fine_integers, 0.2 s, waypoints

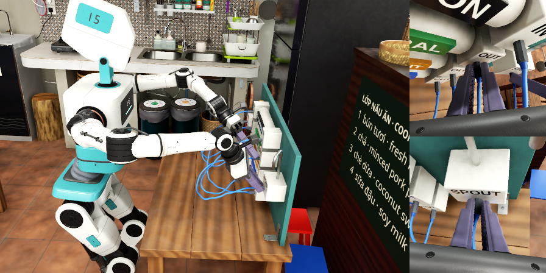R 672 -296 199, 57 23 -79, 3 -97 -26, 12. L 667 -137 232, 60 -56 -57, 2 -70 71, 12. Base. Camera 492 -1318 885, -2 90 -44, 100 4 4
67222,-29593,19947,-27522,726,-8657,1183,66689,-13652,23180,22582,3307,7448,1183,0,0,0

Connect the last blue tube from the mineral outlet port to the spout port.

67028,-29588,19862,-27582,721,-8531,0,66403,-13680,23086,22613,3287,7399,0,-9,5,2
